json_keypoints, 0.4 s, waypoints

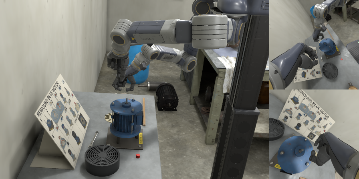R 444 -39 246, -1 -1 -100, 100 -4 -1, 9, tips 17 30 106, 18 64 107, 6 43 74, -10 40 66, -21 39 60. L 448 195 422, 0 0 -100, -16 99 0, 3, tips 15 -38 125, 23 -55 125, 6 -56 125, -10 -40 66, -21 -39 59. Base. Camera 406 1308 898, -1 -90 -43, -100 -2 5
{"right": {"points": [444.5, -38.3, 365.6, 429.6, -38.7, 245.7, 458.1, -39.8, 245.5], "thumb": [17.4, 30.0, 106.1], "index": [17.7, 63.9, 107.3], "middle": [6.1, 43.2, 74.1], "ring": [-9.7, 40.3, 66.1], "little": [-21.0, 39.1, 59.7]}, "left": {"points": [447.9, 194.9, 541.7, 445.9, 206.4, 421.7, 449.5, 183.7, 421.7], "thumb": [15.4, -37.8, 124.8], "index": [23.3, -55.3, 125.3], "middle": [6.1, -56.2, 125.0], "ring": [-9.7, -40.4, 65.7], "little": [-21.1, -39.3, 59.3]}, "base": [0.0, 0.0, 0.000]}

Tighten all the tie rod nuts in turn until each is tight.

{"right": {"points": [480.5, -16.2, 349.4, 466.8, -21.6, 229.5, 493.8, -10.6, 229.4], "thumb": [17.5, 29.9, 106.1], "index": [17.5, 63.2, 108.1], "middle": [5.7, 43.7, 73.9], "ring": [-9.9, 40.9, 64.7], "little": [-20.7, 39.1, 59.7]}, "left": {"points": [446.9, 194.3, 542.5, 445.0, 205.8, 422.5, 448.6, 183.0, 422.5], "thumb": [15.1, -37.9, 124.7], "index": [23.9, -55.3, 125.6], "middle": [6.0, -57.5, 126.2], "ring": [-9.8, -40.4, 65.8], "little": [-20.8, -39.3, 59.3]}, "base": [0.3, 0.2, 0.000]}
